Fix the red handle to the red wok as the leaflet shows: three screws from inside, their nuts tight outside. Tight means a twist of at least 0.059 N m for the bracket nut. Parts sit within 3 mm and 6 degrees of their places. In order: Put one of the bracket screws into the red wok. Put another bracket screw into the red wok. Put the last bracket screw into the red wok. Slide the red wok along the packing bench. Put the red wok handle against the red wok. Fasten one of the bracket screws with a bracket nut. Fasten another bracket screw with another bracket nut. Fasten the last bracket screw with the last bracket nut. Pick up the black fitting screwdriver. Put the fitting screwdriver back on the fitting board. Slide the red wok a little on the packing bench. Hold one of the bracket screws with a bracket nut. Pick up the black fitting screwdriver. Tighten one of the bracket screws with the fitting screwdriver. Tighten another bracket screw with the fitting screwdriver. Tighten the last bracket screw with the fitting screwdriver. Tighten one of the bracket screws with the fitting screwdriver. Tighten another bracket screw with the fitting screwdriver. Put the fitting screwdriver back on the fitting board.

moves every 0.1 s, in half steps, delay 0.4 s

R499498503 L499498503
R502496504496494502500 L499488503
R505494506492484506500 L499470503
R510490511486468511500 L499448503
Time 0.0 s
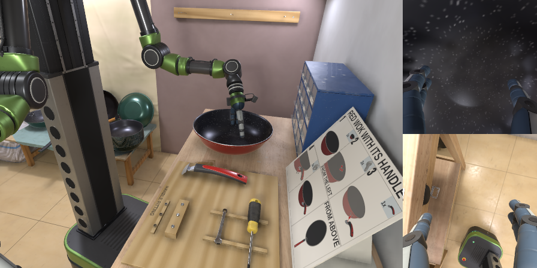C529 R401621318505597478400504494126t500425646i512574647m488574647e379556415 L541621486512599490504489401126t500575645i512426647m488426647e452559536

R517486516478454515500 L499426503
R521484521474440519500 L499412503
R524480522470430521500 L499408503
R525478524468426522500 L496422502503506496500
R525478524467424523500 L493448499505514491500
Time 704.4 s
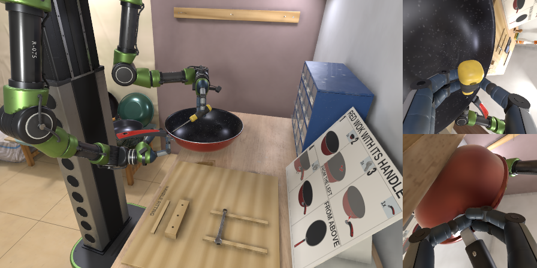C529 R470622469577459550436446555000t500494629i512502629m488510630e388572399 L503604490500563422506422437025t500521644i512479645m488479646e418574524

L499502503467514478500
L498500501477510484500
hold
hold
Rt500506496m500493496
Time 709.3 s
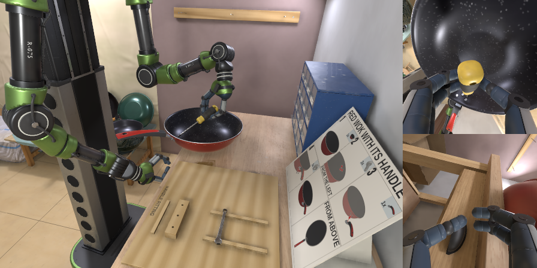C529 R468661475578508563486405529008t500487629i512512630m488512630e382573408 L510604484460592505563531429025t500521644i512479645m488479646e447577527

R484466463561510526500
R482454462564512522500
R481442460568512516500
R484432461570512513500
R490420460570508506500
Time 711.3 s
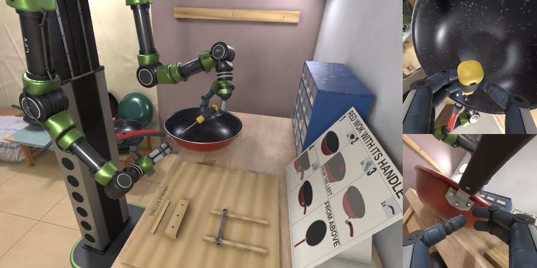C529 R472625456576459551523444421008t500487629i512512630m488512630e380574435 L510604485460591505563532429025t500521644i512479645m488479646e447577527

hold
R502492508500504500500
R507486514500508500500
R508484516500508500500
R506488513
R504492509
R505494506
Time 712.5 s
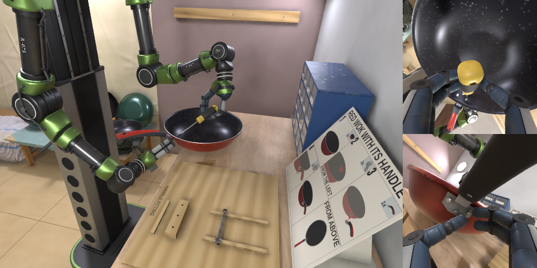C529 R474622459578459548520444420008t500487629i512512630m488512630e376573433 L510604485460591505563532429025t500521644i512479645m488479646e447577527

Ri500501501
hold
Ri500501502
Rt500504500i500496501m500495500
hold
Rt500504500i500496500m500495500
Rt500504500i500496500m500495500
Rt500504500i500496500m500496500
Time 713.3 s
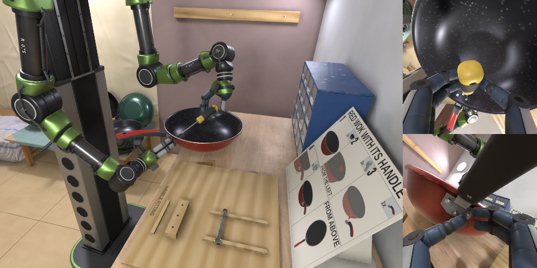C529 R475622459578459548520444420008t500487629i512511630m488512630e376573432 L510604484460591505563532429025t500521644i512479645m488479646e447577527

Rt500501499i500499499m500499499
Rt500503497i500497497m500499498
Rt500506495i500495496m500497497
hold
Rt500507496i500494497
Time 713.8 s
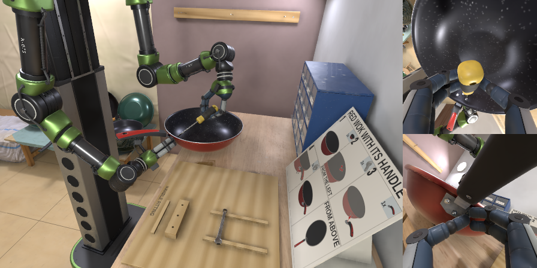C529 R475621460578459548520444420000t500491629i512507631m488506631e376573432 L510604485460591505563532429025t500521644i512479645m488479646e447577527

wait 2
Ri500493497 L495498489503504501500
L491498482506506504500
L490498480
L491500486504504503500
hold
L494500496
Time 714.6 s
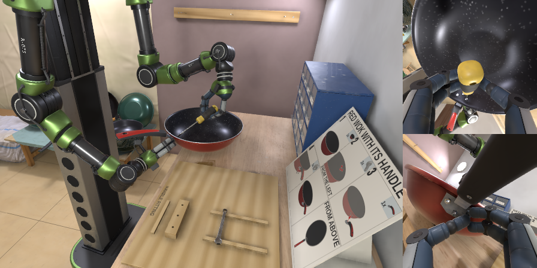C529 R476622460578459548520444420000t500492629i512508631m488503628e376573432 L510604484460591506562532429025t500521644i512479645m488479646e447577527

hold
L493500499
L495500498
L495500498
hold
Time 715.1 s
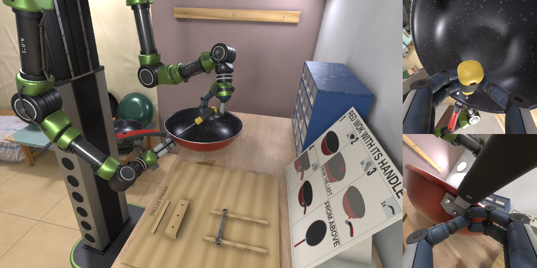C529 R476622460578459548520444420000t500492629i512508631m488503628e376573432 L508604482459590509560535428025t500521644i512479645m488479646e449577526

L493500499
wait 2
R500498500 L497498499
L499498503
L501498502498498501500
L501498502
L501498502498498501500
L498498501
L496500500
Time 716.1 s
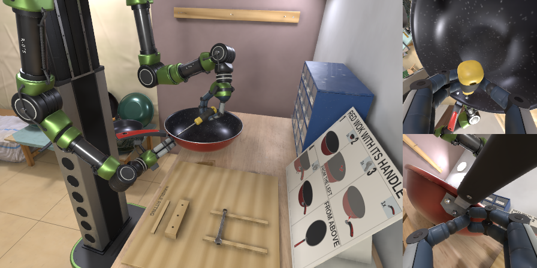C529 R475622459578459548520444420000t500492629i512508631m488503628e376573432 L508604481459591509560535428025t500521644i512479645m488479646e448577526

hold
L495500498
L495500498
hold
hold
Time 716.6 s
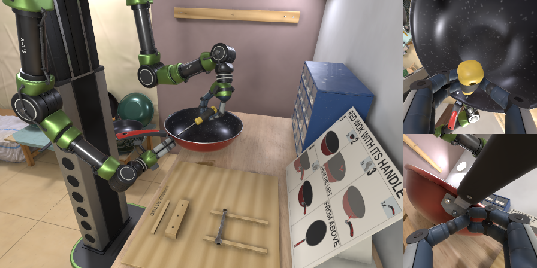C529 R476622459578459548520444420000t500492629i512508631m488503628e376573432 L508604481458590508561535428025t500521644i512479645m488479646e448577526

L496500500492504497500
L494500501485508492500
L493498503472512484500
L493498503463516478500
L493498503457520474500
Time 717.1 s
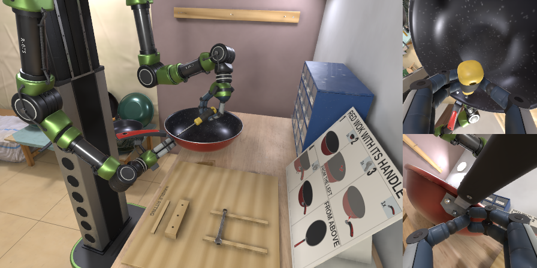C529 R476622459578459548520444420000t500492629i512508631m488503628e376573432 L508604481458590508561534428025t500521644i512479645m488479646e448577526

L493498503456520473500
L493498503458520473500
L495498503463516478500
L496500502474512484500
L496500500485506492500
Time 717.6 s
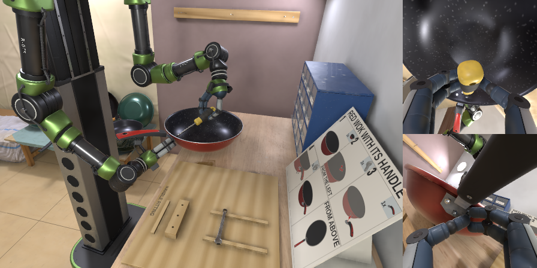C529 R476622459578459548520444420000t500492629i512508631m488503628e376573432 L508604481468595494557514419025t500521644i512479645m488479646e440577530

Lt500473488i500522492m500524490
Ri500492496m500498500
hold
hold
L496500500494504496500
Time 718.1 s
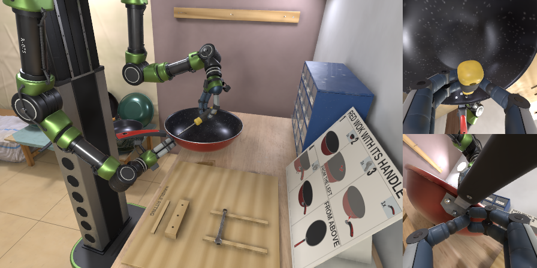C529 R476622459578459548520444420000t500492629i512508631m488503628e376573432 L508604481481595475548487413025t500521644i512479645m488479646e430576533

L496500500485508492500
L495500503472514484500
L495502503463518478500
L494502505457520474500
L495502503456520473500
L495502503459518475500
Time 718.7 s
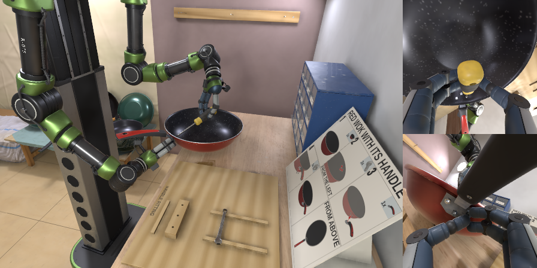C529 R476622459578459548520444420000t500492629i512508631m488502628e376573432 L508604481482594472546483413025t500521644i512479645m488479646e429576533

L496502502463516478500
L496502502473512486500
hold
hold
hold
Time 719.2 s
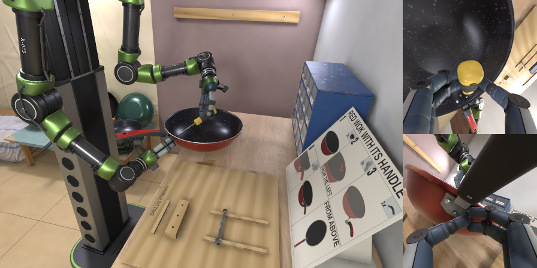C529 R475622459578459548520444420000t500492629i512508631m488502628e376573432 L507604482493585447528451417025t500521644i512479645m488479646e421575531

hold
L498500501493504495500
L498500501484508490500
L496500502472512484500
L497502504464516480500
L497502504459520475500
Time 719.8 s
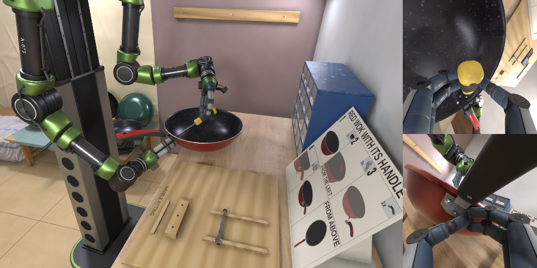C529 R475622459578459548520444420000t500492629i512508631m488502628e376573432 L507604482494580440522443421025t500521644i512479645m488479646e420575530

L497502504456520473500
L497502504458520473500
L499502503463518478500
L498502501474512484500
L498500501485506492500
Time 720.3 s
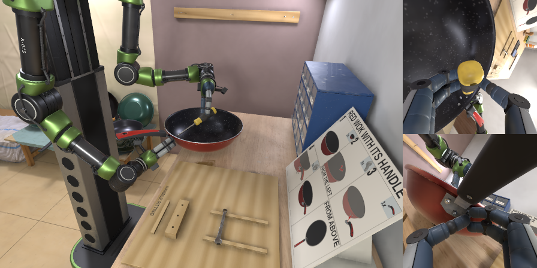C529 R475621459578459548520444420000t500492629i512508631m488502628e376573432 L507604482497569427508428431025t500521644i512479645m488479646e421575528

hold
hold
hold
L497500499495504498500
L497500499488506494500
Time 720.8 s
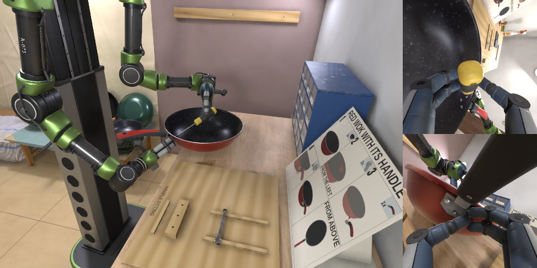C529 R475621459578459548520444420000t500492629i512508631m488502628e376573432 L507604482498551414491414449025t500521644i512479645m488479646e426576527

L497500499481510489500
L498502501475512485500
Rt500506497i500492495 L498502501472514484500
L498502501475512485500
L497500499482508491500
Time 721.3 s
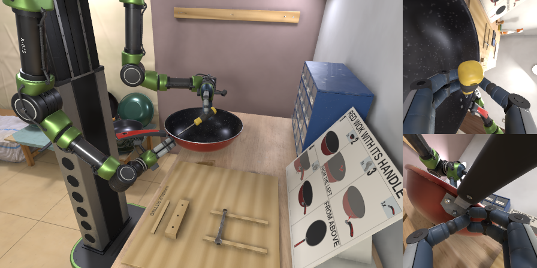C529 R475621459578459548520444420000t500492629i512508631m488502628e376573432 L507604482497549413489413452025t500521644i512479645m488479646e427576527

L497500499
hold
L497500499497502499500
hold
hold
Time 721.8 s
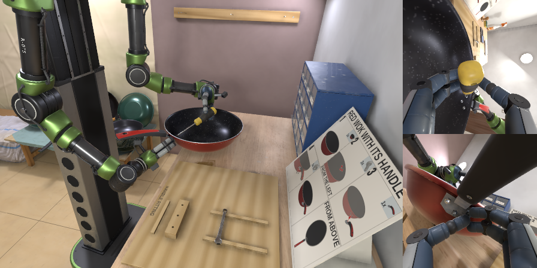C529 R475621459578459548520444420000t500492629i512508631m488502628e376573432 L507604482494534406477408468025t500521644i512479645m488479646e432577528

hold
L496498500506498504500
L496498500513494509500
L497498499517492512500
L497498499517492512500
L500496500513494509500
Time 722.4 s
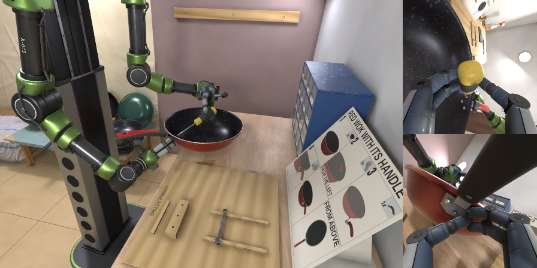C529 R475621459578459548520444420000t500492629i512508631m488502628e376573432 L507604482494533406476408469025t500521644i512479645m488479646e433577528

L504496503
L504494505
L507494505
hold
L504498503
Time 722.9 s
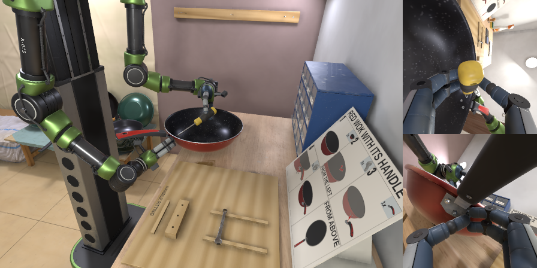C529 R475621459578459548520444420000t500492629i512508631m488502628e376573432 L507604482496542409483410459025t500521644i512479645m488479646e430576528

L501498502
hold
hold
L501498502506496504500
L504496503512494507500
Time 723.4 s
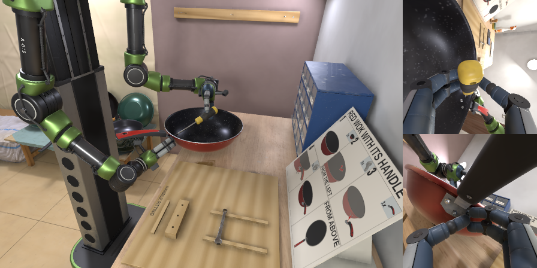C529 R475621459578459548520444420000t500492629i512508631m488502628e376573432 L508603482496543410484411458025t500521644i512479645m488479646e430577528

L503496501521490512500
L502494499528486517500
L501496497538482524500
L501496497547478528500
L499496498552474530500
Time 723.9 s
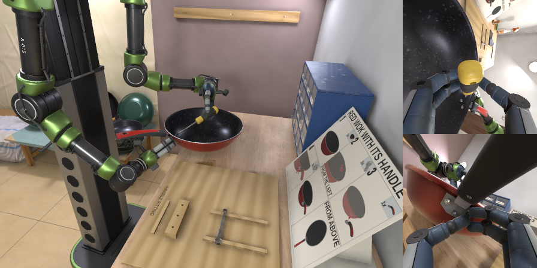C529 R475621459578459548520444420000t500492629i512508631m488502628e376573432 L509603483496547412487412454025t500521644i512479645m488479646e430576528

L500496496556472533500
L500496496557472535500
L503496496557472535500
L504496498556472533500
L504496498556472533500
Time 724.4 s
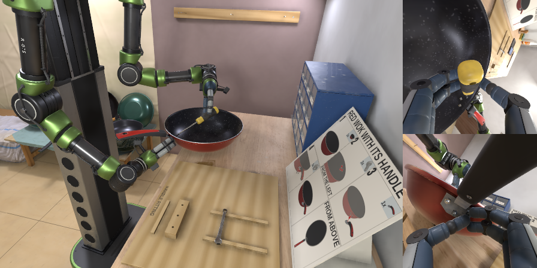C529 R475621459578459548520444420000t500492629i512508631m488502628e376573432 L509603483497568426506427432025t500521644i512479645m488479646e424576528

L503498496557472535500
L501498497557472535500
L503498496559470534500
L503498496559470534500
L503498496553472532500
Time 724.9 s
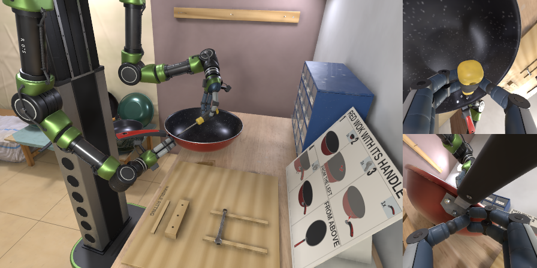C529 R475621459578459548520444420000t500492629i512508631m488502628e376573432 L509604483488590457535464414025t500521644i512479645m488479646e426576531

L501498497550476529500
L500498500541480525500
L500498500534484519500
L500498500521490512500
hold
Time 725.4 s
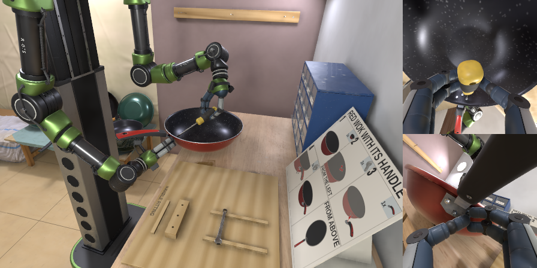C529 R475621459578459548520444420000t500492629i512508631m488502628e376573432 L510604483470595491555510417025t500521644i512479645m488479646e440577530

hold
hold
hold
L496496497
L493492495501502502500
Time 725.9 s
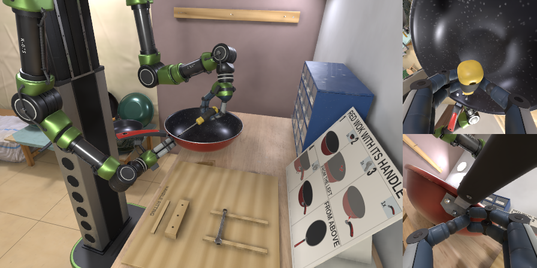C529 R476622459578459548520444420000t500492629i512508631m488502628e376573432 L510604483458591508561534428025t500521644i512479645m488479646e449577526

L492494493
L493496495
L494500496
L493500499
L493500499
hold
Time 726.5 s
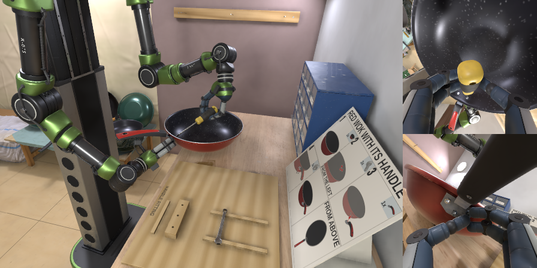C529 R476621459578459548520444420000t500492629i512508631m488502628e376573432 L509603482458590509560535428025t500521644i512479645m488479646e449577525

L495500498
hold
hold
hold
L496500500491504495500
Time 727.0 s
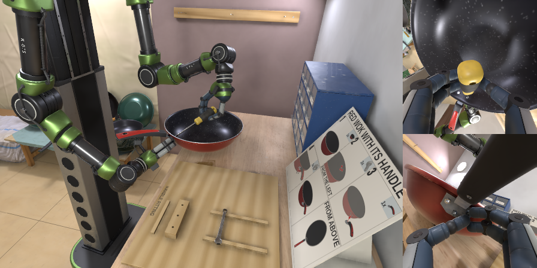C529 R476621459578459548520444420000t500492629i512508631m488502628e376573432 L508604481458590509560535428025t500521644i512479645m488479646e449577526

L494500501484508490500
L495498503472512484500
L494498505465516477500
L494496505458520473500
L494498505456520473500
L495498504457520476500
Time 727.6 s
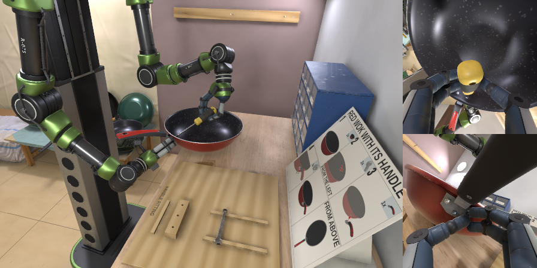C529 R476622459578459548520444420000t500492629i512508631m488502628e376573432 L508604481460591507559531426025t500521644i512479645m488479646e447577527

L496498502463516478500
L496498502474512484500
hold
hold
hold
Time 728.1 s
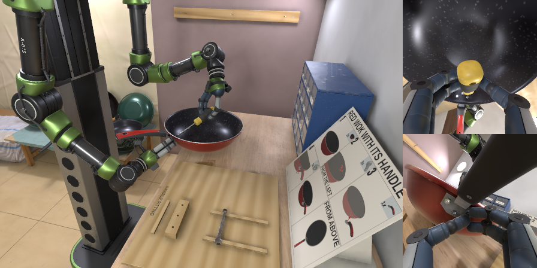C529 R476621459578459548520444420000t500492629i512508631m488502628e376573432 L507604481475596485552500414025t500521644i512479645m488479646e435577532

hold
Ri500491494 L498500501491504495500
L496500502481510489500
L495500504467516483500
L495500504457520476500
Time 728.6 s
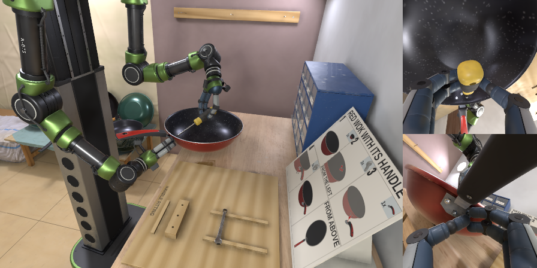C529 R476621459578459548520444420000t500492629i512508631m488502628e376573432 L507604481481595476547488413025t500521644i512479645m488479646e430576533

L495502504454522473500
L495500504458520473500
L496500502471514481500
hold
L498500501
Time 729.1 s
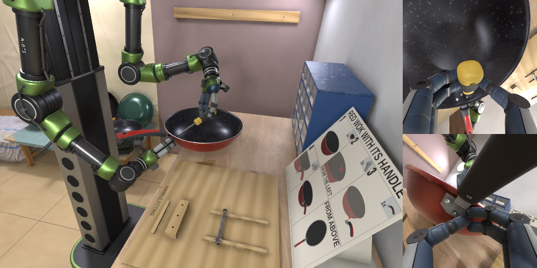C529 R476621459578459548520444420000t500492629i512508631m488502628e376573432 L507604481487591461537468413025t500521644i512479645m488479646e425576532

hold
hold
hold
L498498501490504494500
L496500502481510489500
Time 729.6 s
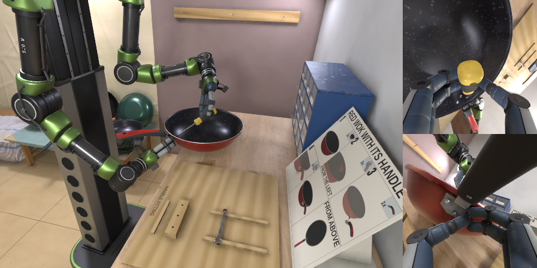C529 R475621459578459548520444420000t500492629i512507631m488502628e376573432 L507604481493585448527452417025t500521644i512479645m488479646e421575531

L497502504466516481500
L497502504457520476500
L497502504454522473500
L497502504457520474500
L496500502469514482500
L498500501
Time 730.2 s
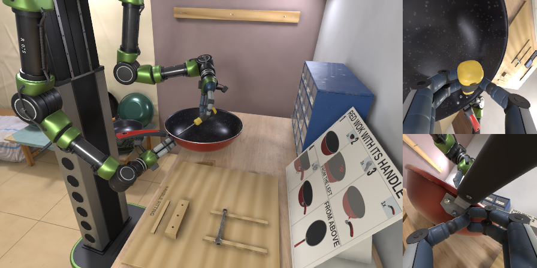C529 R475621459578459548520444420000t500492629i512507631m488502628e376573432 L507604481494583444523446419025t500521644i512479645m488479646e420575530

L498500501493504495500
hold
hold
hold
L497498499507496505500
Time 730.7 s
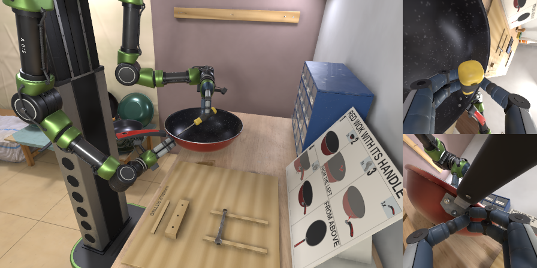C529 R475621459578459548520444420000t500491629i512508631m488502628e376573432 L507604482498565424504424435025t500521644i512479645m488479646e422575528

L499496498516492510500
L499496498522490514500
L499496498522490514500
L501496502517492512500
L504496503
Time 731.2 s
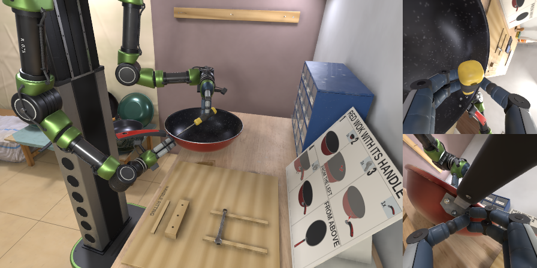C529 R475621459578459548520444420000t500491629i512508631m488502628e376573432 L507604482498565424503424435025t500521644i512479645m488479646e422575528

Rt500505498i500492495m500500499 L507496505
Rt500505497i500492494 L507494505
Rt500506497i500491494m500499499
hold
L501498502
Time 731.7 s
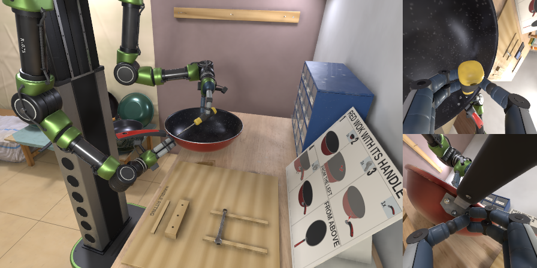C529 R475621459578459548520444420000t500491629i512508631m488502628e376573432 L507604482496575433514434426025t500521644i512479645m488479646e421575529

hold
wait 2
Rt500504498i500493496 L504496503514494506500
Rt500501499i500498499m500499500 L506496504528486516500
Rt500499500i500501500m500501500 L505496506538482524500
Rt500498500i500502500m500502500 L504498509542480527500
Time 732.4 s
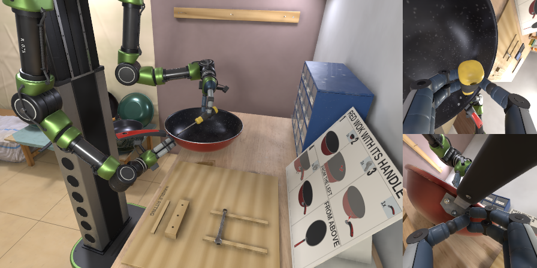C529 R475621459578459548520444420000t500491629i512508631m488502628e376573432 L509603482496575434514435426025t500521644i512479645m488479646e422575529

Rt500496500i500504500m500504500 L503500510543480526500
R498500501t500496500i500505500m500504500 L503502510543478526500
R495502498i500505501 L500504509543478526500
R488504494i500505501m500502500 L499506507542480527500
R485506492 L498506505542480527500
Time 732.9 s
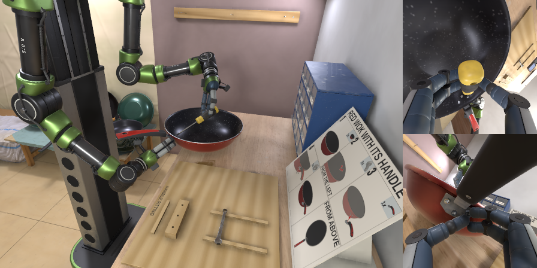C529 R476621459578459548520444420000t500491629i512508630m488502628e376573432 L509603483492585447527451417025t500521644i512479645m488479646e423575530

R483508493501500502500i500501501m500504501 L498506505543480528500
R486508498511494508500i500499500 L500506504543480528500
R490508503521490516500m500504502 L500506504543480528500
R494506505530484521500m500503502 L501508502543480528500
R493508508534482524500 L501508502543480528500
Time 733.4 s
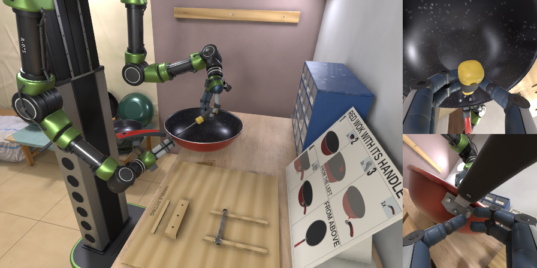C529 R474622459578459548520444420006t500487629i512514631m488507628e376573433 L509605486480595475547487412025t500521644i512479645m488479646e430576532

R493508508535482526500 L501508502542480527500
R493508508535482526500m500501500 L499506503541482525500
R493506508535482526500 L499504503531486518500
R491506509535480526500
R494506510535480526500
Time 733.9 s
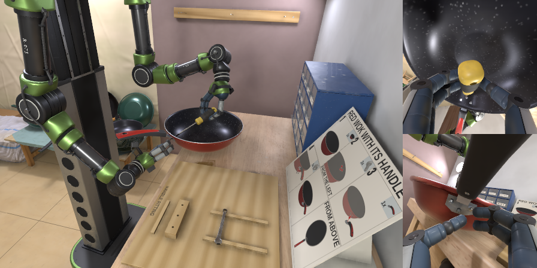C529 R472624459578461548533461414008t500487629i512513631m488511631e379574433 L509607487462593500557523421025t500521644i512479645m488479646e441577529

R492508511535482526500
R492508511536482525500
R491508509536482525500
R493508508536482525500
R495506507534482524500
